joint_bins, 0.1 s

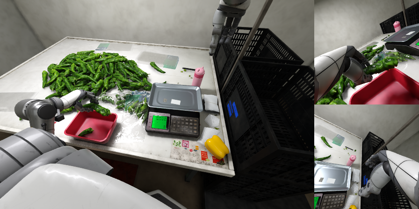R joints 110 31 -67 82 -104 94 -104, 598 89 450, 0 1 -100, 100 -6 -1, 84, tips 10 1 134, 25 101 136, 6 101 135, -11 102 131. L joints -19 17 54 140 64 -81 -10, 336 538 144, 40 -12 -91, -92 -13 -38, 26, tips 15 -29 134, 25 -70 136, 6 -71 135, -11 -67 131. Torso joints 636. Camera 121 41 638, 58 33 -75, 50 -87 0

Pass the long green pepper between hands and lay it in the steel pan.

126 119 125 123 125 128 136 163 128 131 128 128 125 128 128 125 128 128 124 128 135 129 118 129 121 126 131 26 128 128 128 128 128 128 128 128 128 128 128 128 128
